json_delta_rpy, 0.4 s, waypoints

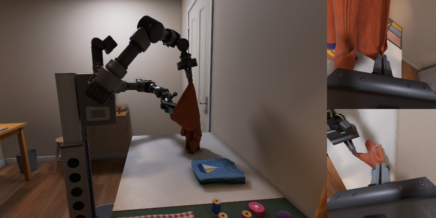R 585 -102 438, 20 -4 -98, 98 -2 20, 3. L 475 -74 229, -7 -92 -37, -95 -5 30, 3. Base. Camera 148 -1148 468, 24 95 -18, 97 -25 -2

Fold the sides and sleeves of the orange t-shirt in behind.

{"right": {"position": {"x": 0.9, "y": -3.8, "z": 2.6}, "rotation": {"roll": 2.9, "pitch": 0.1, "yaw": -14.2}}, "left": {"position": {"x": -31.1, "y": 2.6, "z": 20.5}, "rotation": {"roll": 6.6, "pitch": 1.2, "yaw": 4.2}, "grip": 0.00}}
